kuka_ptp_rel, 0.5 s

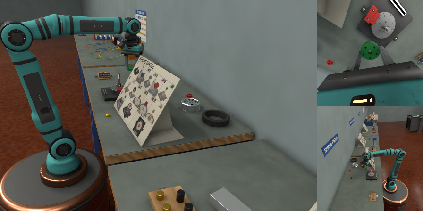R joints -32 -16 108 0 88 -38, 429 227 169, 1 0 -100, -94 34 -1, 53. Base. Camera 583 -1157 535, 0 92 -40, 100 1 4

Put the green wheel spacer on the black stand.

PTP_REL {A1 -2.92, A2 -5.18, A3 5.19, A4 0.10, A5 -0.17, A6 -8.79}
GRIP(42.2)
